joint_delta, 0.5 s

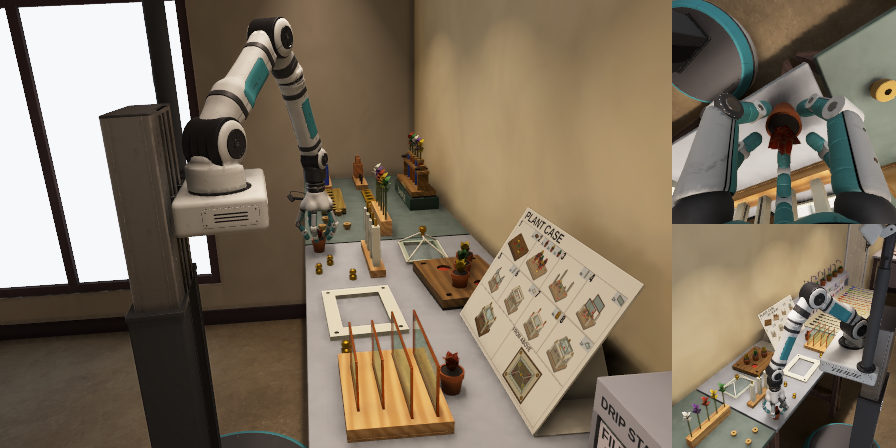R joints -56 44 112 0 24 56, 326 391 879, 0 -1 -100, 100 0 0, 58, tips 0 -37 147, 35 -11 147, 22 30 147, -22 30 147, -35 -12 147. Torso joints 790. Base. Camera 158 -1187 1430, 14 94 -31, 99 -16 -5

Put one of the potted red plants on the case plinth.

R500520493500485499488t500507500i493502500m496495500r504495500l507503500
